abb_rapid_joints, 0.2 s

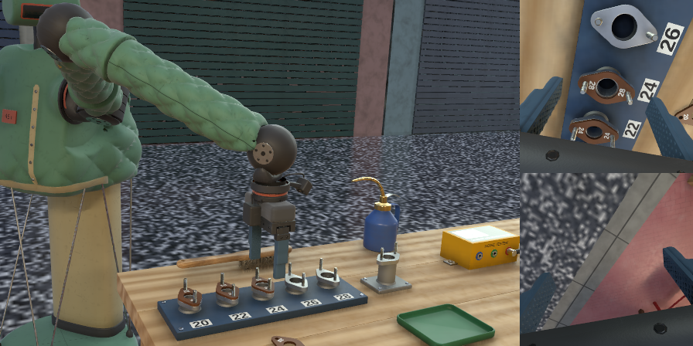R joints 94 19 -64 117 107 -112 102, 538 75 332, 0 0 -100, 0 100 0, 110. L joints 115 22 114 77 -122 -66 -131, 582 945 80, -1 -1 -100, 69 72 -1, 86. Torso joints 564. Camera 1470 1233 454, -92 -32 -22, -33 94 4
T_ROB_R: MoveAbsJ [94.3,18.8,-64.1,117.2,106.5,-112.0,102.4], vmax, fine, tool0;
T_ROB_R: g_MoveTo 110.0;
T_ROB_L: MoveAbsJ [114.7,22.4,113.6,76.9,-122.3,-66.0,-130.9], vmax, fine, tool0;
T_ROB_L: g_MoveTo 86.0;
Set_torso [564.1];

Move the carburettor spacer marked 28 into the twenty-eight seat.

T_ROB_L: MoveAbsJ [113.8,22.9,114.4,75.9,-121.7,-65.4,-131.6], vmax, fine, tool0;
T_ROB_L: g_MoveTo 83.0;
